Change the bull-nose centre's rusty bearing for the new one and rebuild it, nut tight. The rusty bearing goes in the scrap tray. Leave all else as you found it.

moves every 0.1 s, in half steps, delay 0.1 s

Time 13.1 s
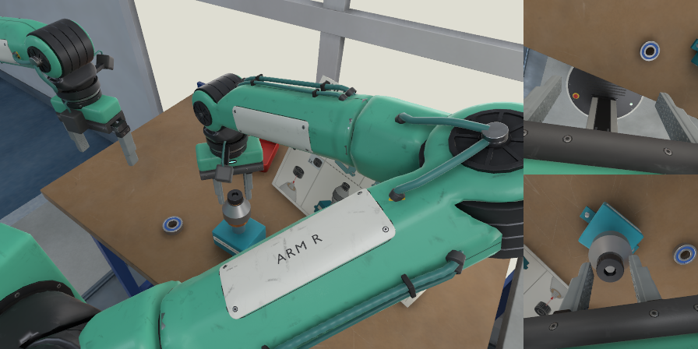C544 R483627364500600500400500501042e544548298 L422612380500600500593500464110e337566416

R499498498500616500500
R496498498500616500500e488478504
R497498500500616500500
R499498498501616502500
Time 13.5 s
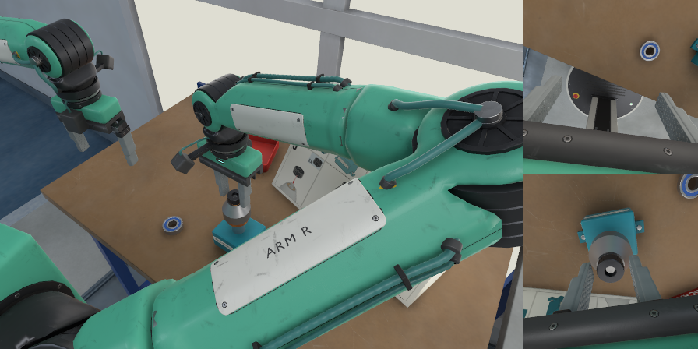C544 R483627364500600500426500567042e542544297 L422612380500600500593500464110e337566416

R499498498502616499500
R498498497502614499500
R497498500500614500500
R497498500501616502500e492490503
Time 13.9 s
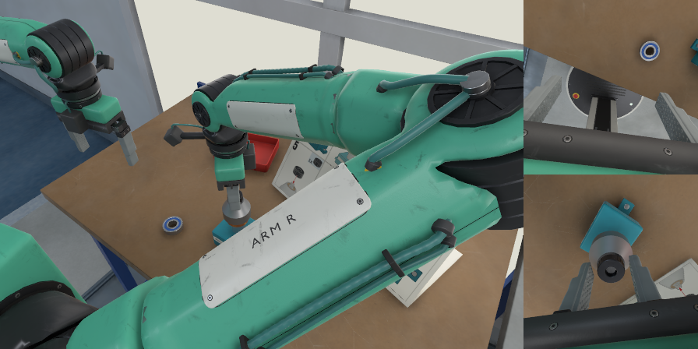C544 R483627364500600500511500599042e537536297 L422612380500600500593500464110e337566416

R499498498500616500500e499502506
R500498497500616500500e504508505
R499498498500616500500e501502504
R497498500503616500500e502504503
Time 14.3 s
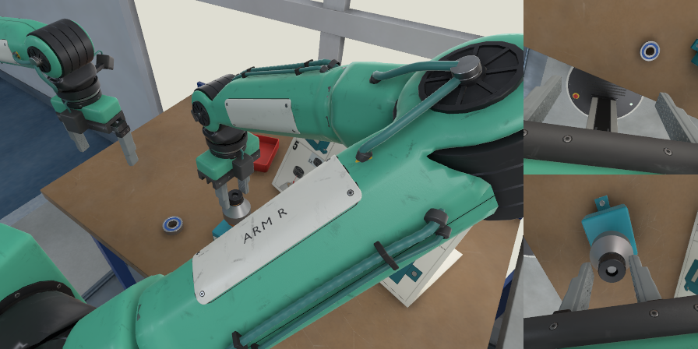C544 R483627364500600500575500566042e538536297 L422612380500600500593500464110e337566416

R499498498503616500500e500502503
R499498498500616500500e495496504
R499500498500616500500e499502506
R497498500500616500500e499500506
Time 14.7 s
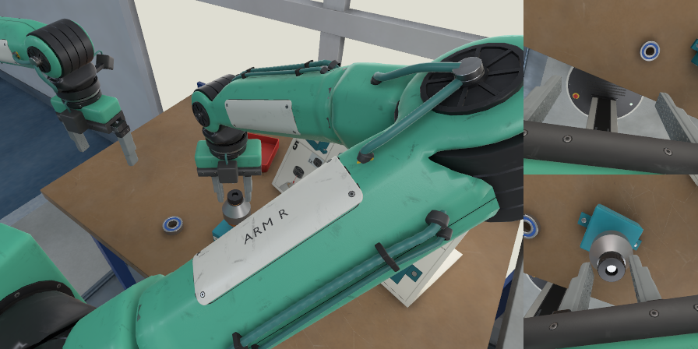C544 R483627364500600500598500478042e537536297 L422612380500600500593500464110e337566416

R499498498501616502500e502504503
R499498498503616500500e500502503
R498500497502616499500e505508504
R498498497500614500500
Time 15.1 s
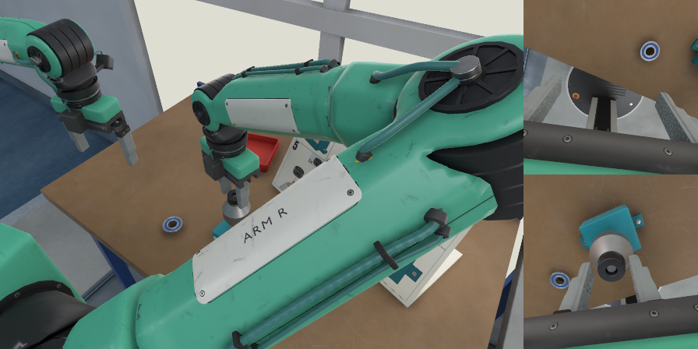C544 R483627364500600500558500418042e537536297 L422612380500600500593500464110e337566416

R499498498501616502500e501502502
R497498500503616500500e500500503
R499500498502608499500
R499498498500568500500
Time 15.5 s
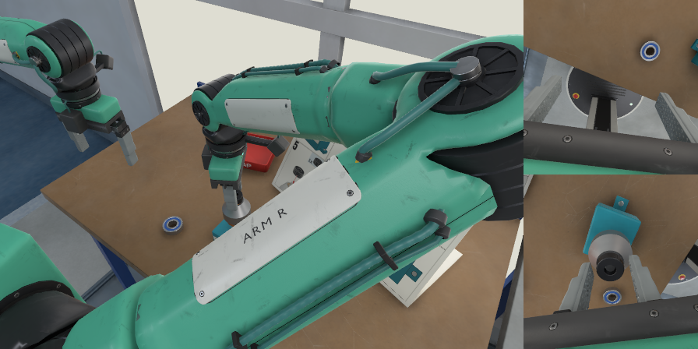C544 R483628364500600500469500405042e536534297 L422612380500600500593500464110e337566416

R497496500500526500500
hold
R499498498500500500460
R499498498500500500460
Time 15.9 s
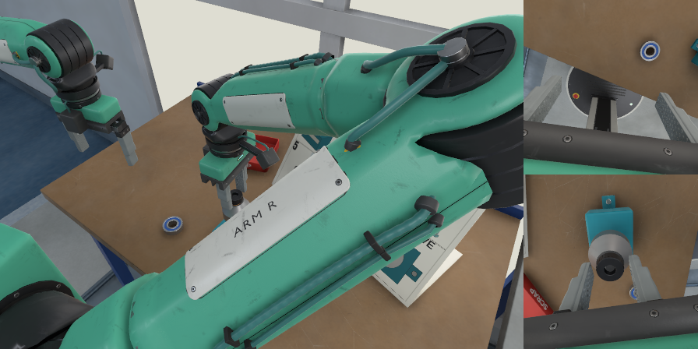C544 R483627364500600499450500413042e535533297 L422612380500600500593500464110e337566416

R499498498500500500466
hold
hold
hold
R498498497500454500500
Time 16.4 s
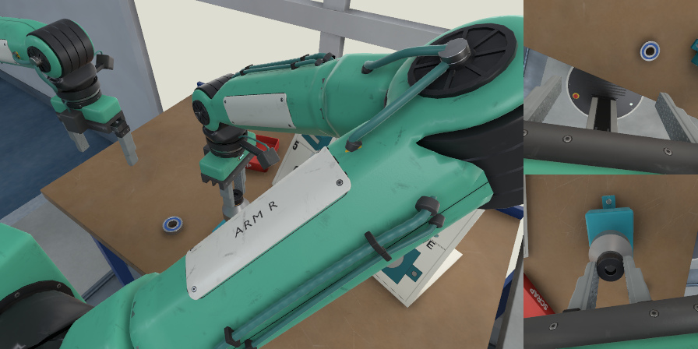C544 R483627364500600499450499414029e535533297 L422612380500600500593500464110e337566416

R498498497500408500500e521532504
R498498497500388500500
R499498498500386500500e521536504
R499498498499388498500
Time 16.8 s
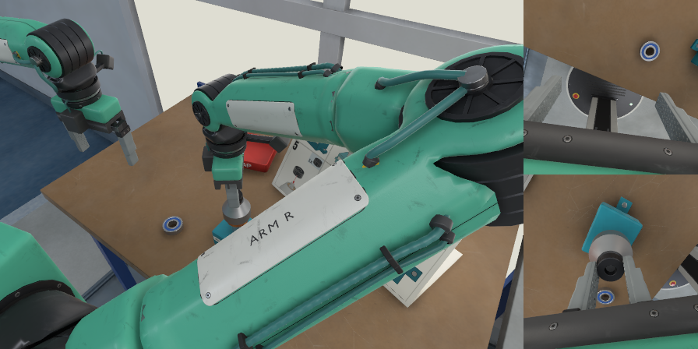C544 R483627364500600500520500402029e540539297 L422612380500600500593500464110e337566416

R499498498499388498500e516532505
R499498498499386498500
R497498500499386498500e515530506
R497498500499386498500
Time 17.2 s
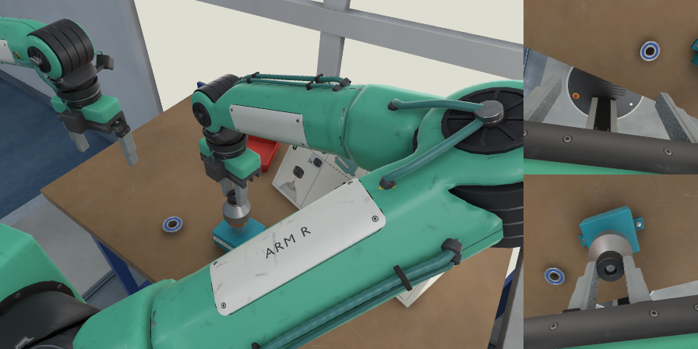C544 R483627364500600501585500448029e543546297 L422612380500600500593500464110e337566416

R497498500499386498500
R497498500499386498500e511524507
R497498500499386498500
R497498500499386498500e498498507
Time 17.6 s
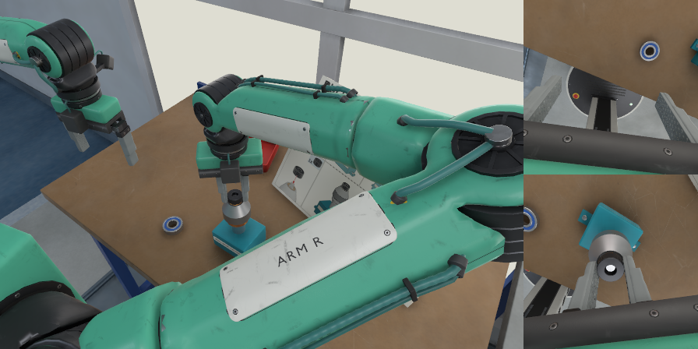C544 R484627364500600500596500527029e546550297 L422612380500600500593500464110e337566416

R497498500499386498500
R496498501499386498500
R496498501500386500500e495496504
R494498499500386500500
